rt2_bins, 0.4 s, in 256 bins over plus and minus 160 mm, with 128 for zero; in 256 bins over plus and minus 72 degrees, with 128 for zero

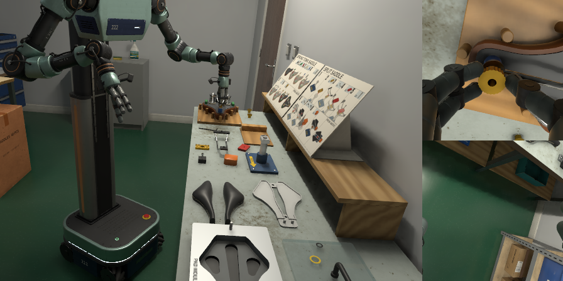R 380 -300 207, 55 -11 -83, 68 -51 52, 126, tips 0 -75 146, 12 74 147, -12 74 147. L 399 434 109, 0 0 -100, -70 72 0, 21, tips 0 21 145, 12 -17 147, -12 -18 147. Base. Camera 1128 -1077 557, -42 83 -38, 87 48 9

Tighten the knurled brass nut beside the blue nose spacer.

0 128 128 128 128 128 128 0 128 128 128 128 128 128 128 128 128 129 128 128 128 128 98 251 128 109 117 128 144 121 128 143 120 128 128 128
